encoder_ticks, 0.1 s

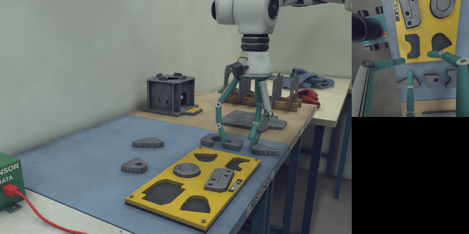R joints 109 56 -112 135 -89 77 -64, 314 -160 929, 0 1 -100, 77 -64 -1, 47, tips 0 -20 199, 45 26 200, -15 9 199. Torso joints 349. Base. Camera 153 537 1185, 43 -86 -28, -89 -45 0
3292,2688,772,3583,1036,2930,1323,47,0,-20,199,45,26,200,-15,9,199,349,0,0,2048

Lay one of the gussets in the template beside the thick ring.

3307,2842,733,3601,1005,2960,1291,47,0,-21,199,45,26,199,-16,9,199,350,0,0,2048
